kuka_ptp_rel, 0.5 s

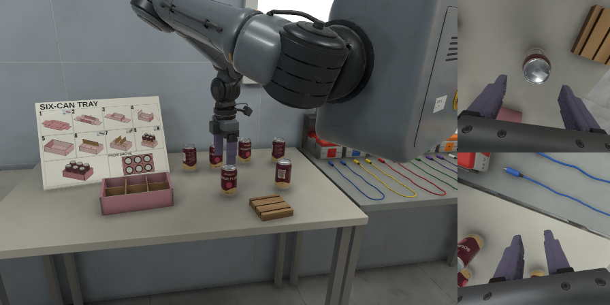R joints 120 71 -131 132 -74 -1 56, 339 -343 149, 0 0 -100, -100 -2 0, 32. L joints 110 13 -122 103 -59 13 -105, 447 52 142, 0 0 -100, -97 24 0, 78. Torso joints 580. Base. Camera -254 642 511, 70 -61 -36, -65 -76 2

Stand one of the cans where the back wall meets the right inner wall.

R: PTP_REL {A1 0.05, A2 0.08, A3 -0.01, A4 0.00, A5 -0.07, A6 0.00, A7 -0.07}
L: PTP_REL {A1 -0.39, A2 -1.42, A3 0.45, A4 -0.20, A5 0.04, A6 -0.22, A7 0.06}
